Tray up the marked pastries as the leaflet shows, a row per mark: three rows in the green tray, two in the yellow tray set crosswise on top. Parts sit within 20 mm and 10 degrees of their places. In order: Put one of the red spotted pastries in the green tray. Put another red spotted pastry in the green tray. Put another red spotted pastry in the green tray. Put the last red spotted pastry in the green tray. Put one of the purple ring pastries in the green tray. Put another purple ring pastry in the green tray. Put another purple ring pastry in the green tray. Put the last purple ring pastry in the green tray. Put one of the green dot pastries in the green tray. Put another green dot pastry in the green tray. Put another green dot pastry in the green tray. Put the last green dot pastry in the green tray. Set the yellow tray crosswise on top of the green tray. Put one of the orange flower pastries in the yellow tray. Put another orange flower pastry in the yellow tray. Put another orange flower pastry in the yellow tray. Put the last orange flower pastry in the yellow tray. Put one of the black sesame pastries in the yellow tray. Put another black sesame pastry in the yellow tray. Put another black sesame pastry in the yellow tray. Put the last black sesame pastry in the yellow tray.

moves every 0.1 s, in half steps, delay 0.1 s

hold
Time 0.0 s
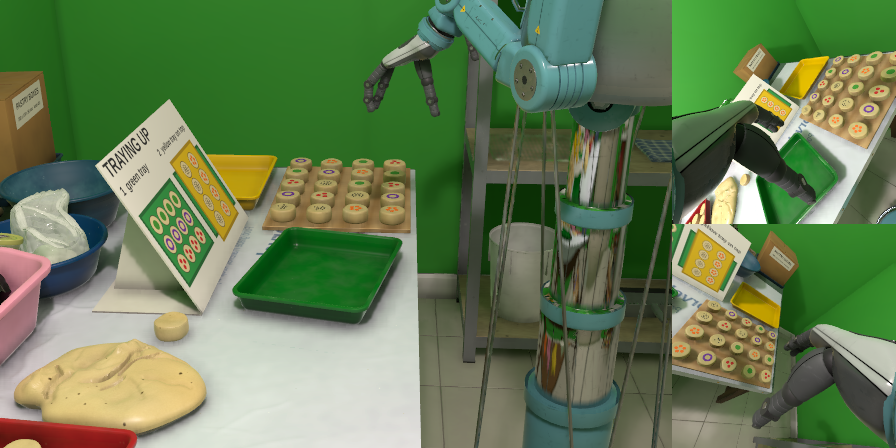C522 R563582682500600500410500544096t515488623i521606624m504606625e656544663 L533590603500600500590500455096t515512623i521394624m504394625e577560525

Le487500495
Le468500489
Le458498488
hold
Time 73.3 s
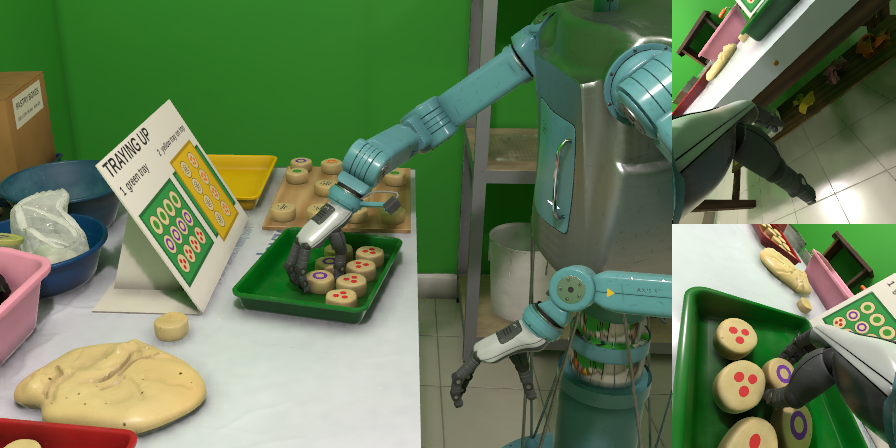C522 R494659567500600500412500453055t515511625i521581626m504581625e549611644 L563685518500600500600500503096t515512623i521394624m504394625e652622486

hold
hold
hold
R500486500
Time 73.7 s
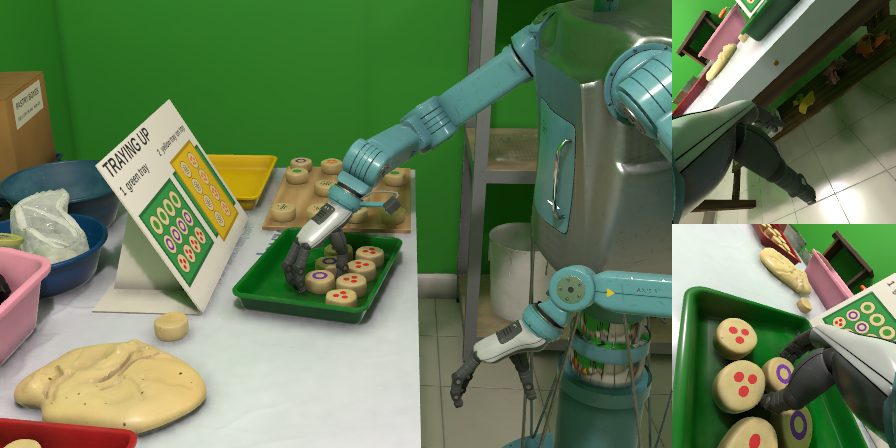C522 R494659567500600500412500453064t515507625i521586626m504586625e549611644 L563685518500600500600500503096t515512623i521394624m504394625e652622486

R500462500
R499436508500504500500
R498416518500512500500e480468516
R497418539500518500500
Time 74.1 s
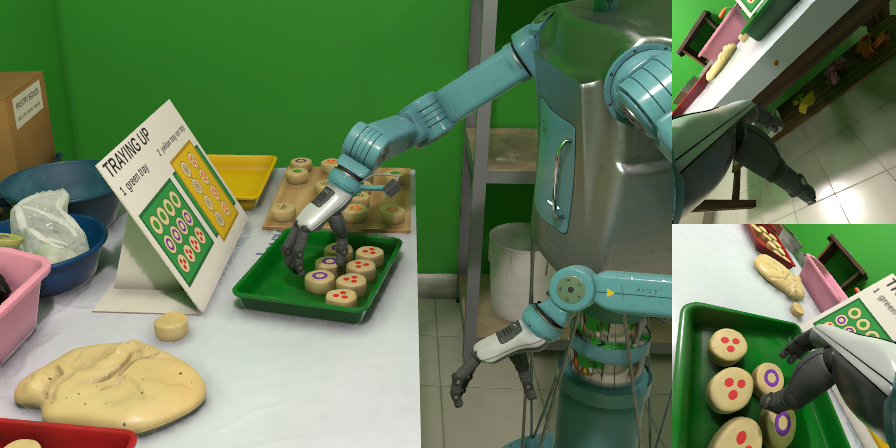C522 R494644570500600499409499458064t515507625i521586626m504586625e546607646 L563685518500600500600500503096t515512623i521394624m504394625e652622486

R493434570502522501500
R492458592500524500500
R490480602501524498500
R491496607501526498500
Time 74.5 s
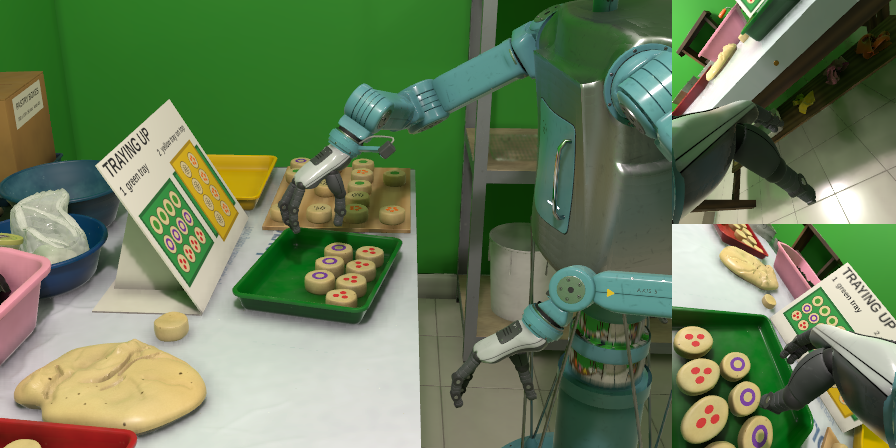C522 R492636587500600499404499472064t515507625i521586626m504586625e547604658 L563685518500600500600500503096t515512623i521394624m504394625e652622486

R491500607501526498500e523494569
R491500607500526500500e526490566
R489500606502528501500e527492562
R489502606502530501500e529492557
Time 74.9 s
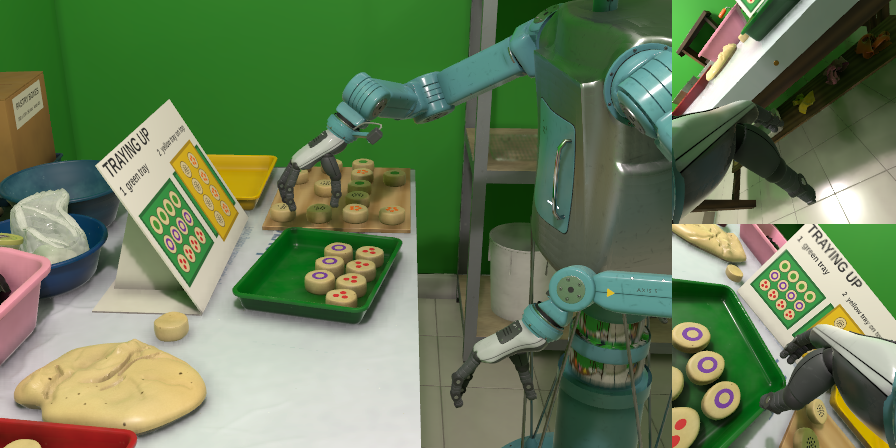C522 R490636610499600500400499492064t515507625i521586626m504586625e553603673 L563685518500600500600500503096t515512623i521394624m504394625e652622486

R491502607501530498500
R491500607501530498500
R491500607500530500500
R489500606500530500500
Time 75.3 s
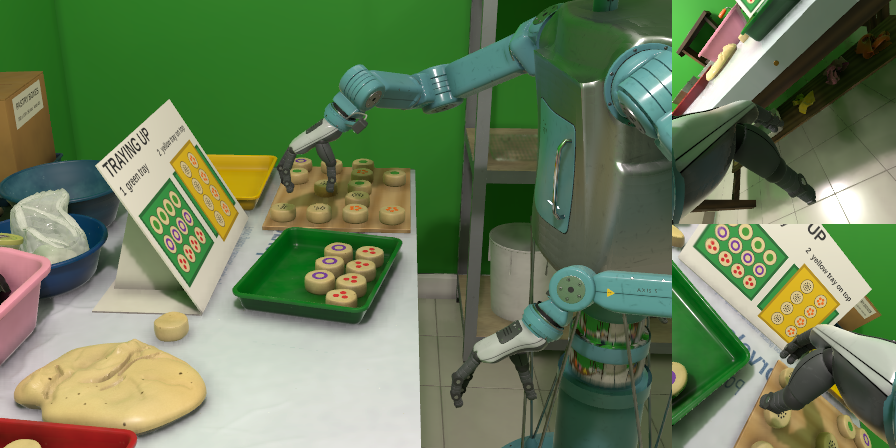C522 R488636636500600499402500518064t515507625i521586626m504586625e560601684 L563685518500600500600500503096t515512623i521394624m504394625e652622486

R489500606502530501500
R491500605502530501500e527480539
R491500607500530500500
R491500607500530500500
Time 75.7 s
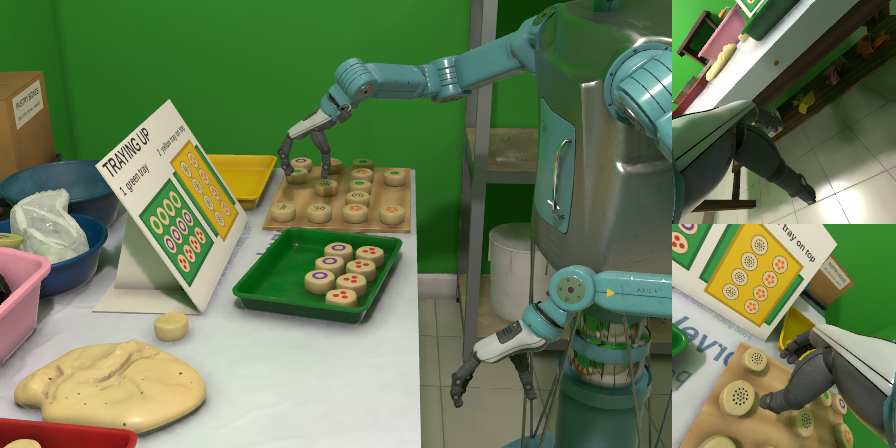C522 R485636659500600500408500539064t515507625i521586626m504586625e566597692 L563685518500600500600500503096t515512623i521394624m504394625e652622486

R491500607500530500500
R491500607502530501500
R491500607502528501500
R489500606500528500500
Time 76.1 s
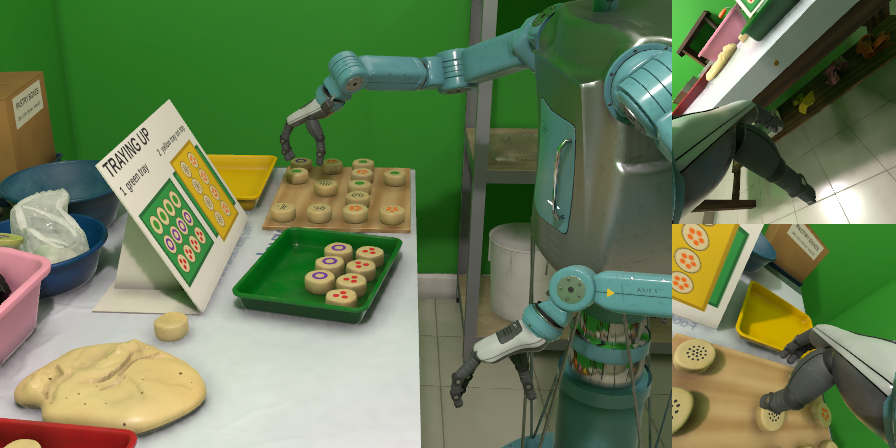C522 R483636682500600500418500558064t515507625i521586626m504586625e570595697 L563685518500600500600500503096t515512623i521394624m504394625e652622486

R491500607500528500500e506482513
R491502607502526501500
R491506607502526501500
R490514604500526500500
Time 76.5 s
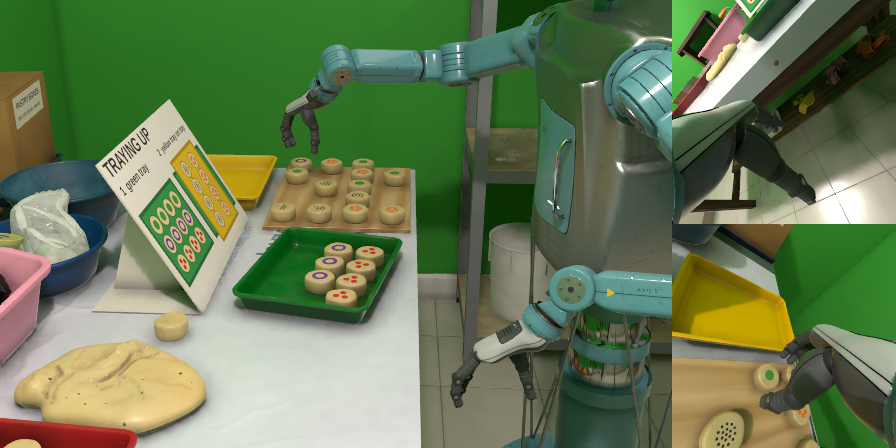C522 R482637702500600500430500571064t515507625i521586626m504586625e571592699 L563685518500600500600500503096t515512623i521394624m504394625e652622486

R489524600502524501500
R492536586502520501500
R494548566502518501500
R496548541502512501500
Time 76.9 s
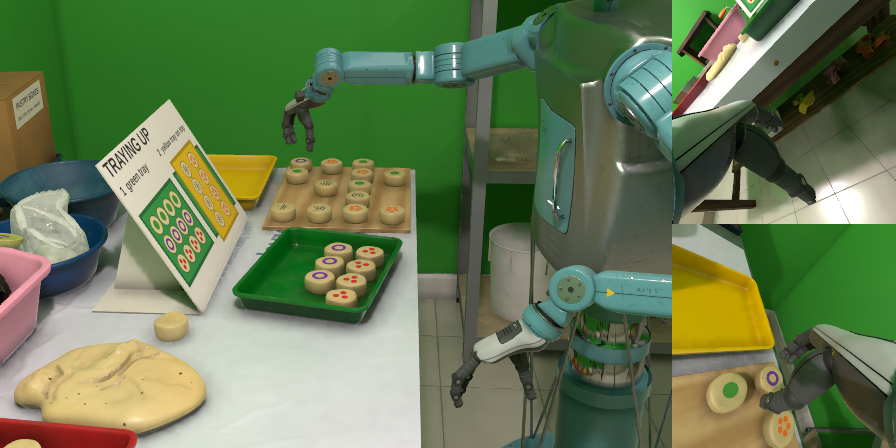C522 R480646722500600500443500582064t515507625i521586626m504586625e567593696 L563685518500600500600500503096t515512623i521394624m504394625e652622486

R498536518
R498522506
hold
hold
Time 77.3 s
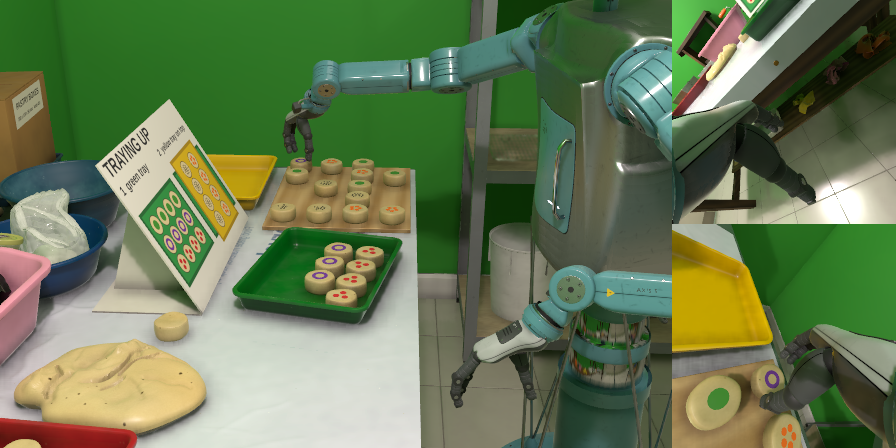C522 R479649723500600500444500583064t515507625i521586626m504586625e566594694 L563685518500600500600500503096t515512623i521394624m504394625e652622486

R501500498
hold
hold
R499522502t500498500i500503500m500503500
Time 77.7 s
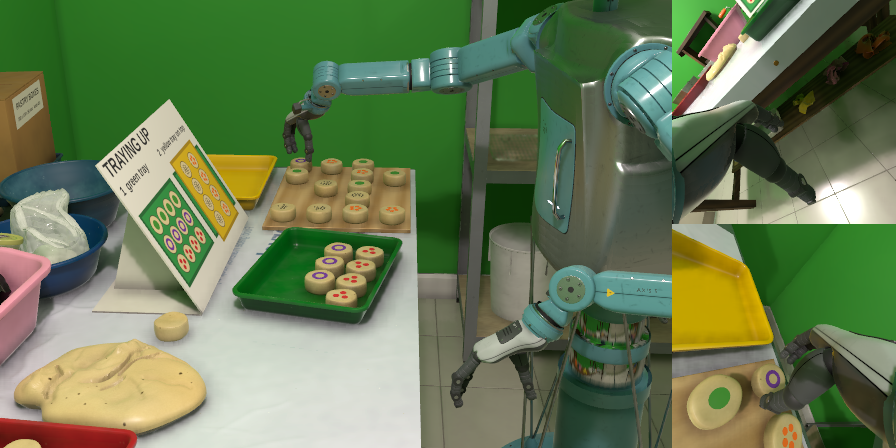C522 R480649723500600500444500583064t515507625i521586626m504586625e566594694 L563685518500600500600500503096t515512623i521394624m504394625e652622486

R499542502
R502540501
R500522500
R500508500
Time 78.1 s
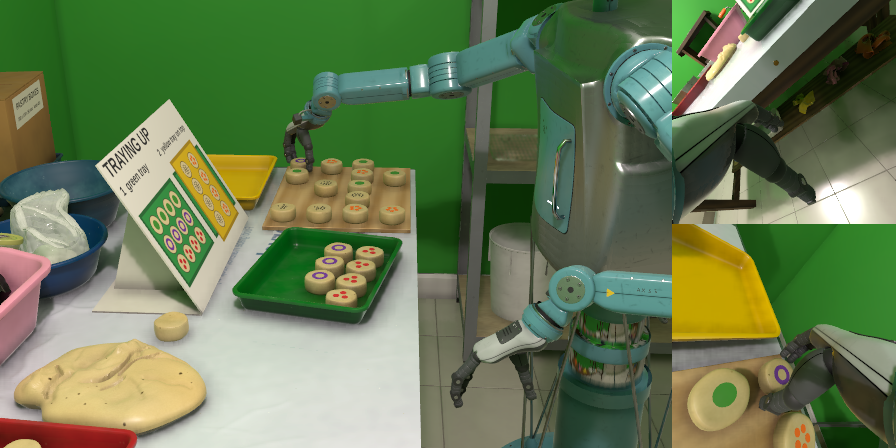C522 R480657723500600500444500583069t515505625i521588626m504589625e565597692 L563685518500600500600500503096t515512623i521394624m504394625e652622486

R500502500
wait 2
Rt500505500i500496500m500494500
Rt500511500i500491500m500489500
Rt500511500i500490500m500488500
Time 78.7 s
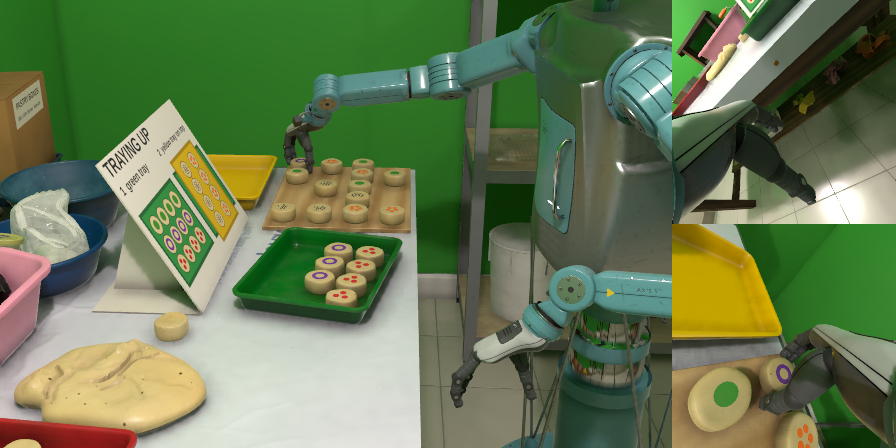C522 R480657723500600500444500583059t515510625i521584626m504583625e565597692 L563685518500600500600500503096t515512623i521394624m504394625e652622486

Rt500511500i500489500m500488500
Rt500496500i500488500m500495501
Rt500501500i500499500m500500499
Rt500507499i500500499m500501499
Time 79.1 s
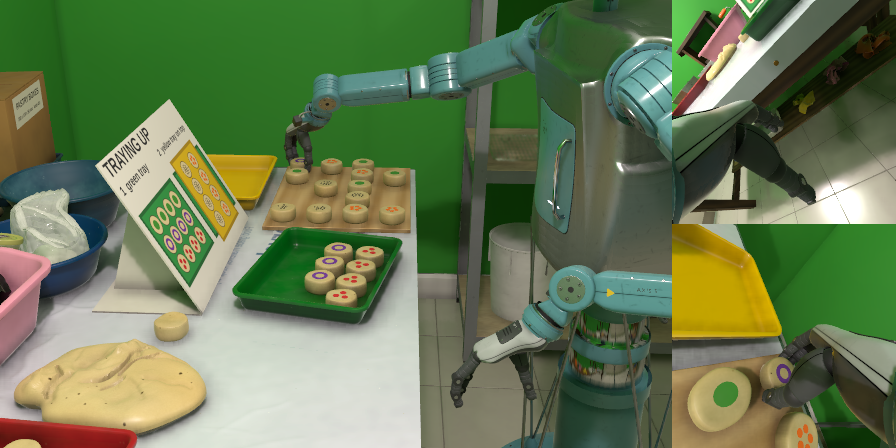C522 R480657723500600500444500583050t515511625i521575626m504576626e565597692 L563685518500600500600500503096t515512623i521394624m504394625e652622486

Rt501514499i500500499m500499499
R500486500t500510499i500497499
R500462500t500509499i500493499m500494499
R500444483500496500500e512478521
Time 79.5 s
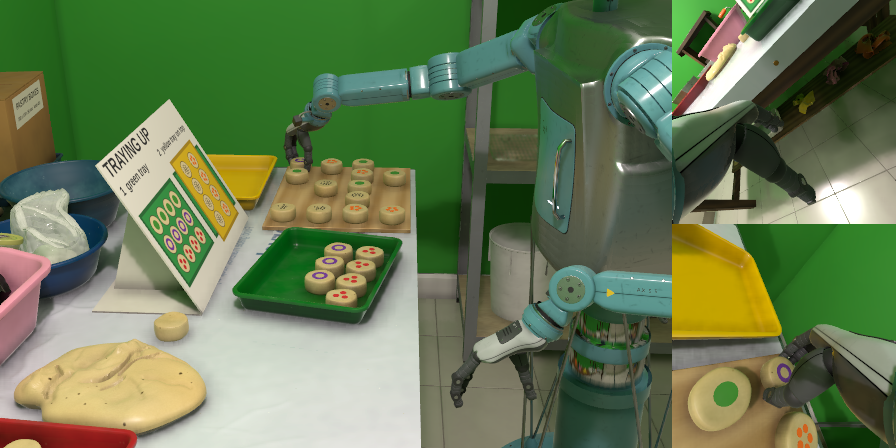C522 R480655723500600501444500583047t515516625i521578625m504578625e566596693 L563685518500600500600500503096t515512623i521394624m504394625e652622486

R502440452500490500500e519478525
R505454424500482500500t501509499
R506478403498478499500
R505496394498476499500
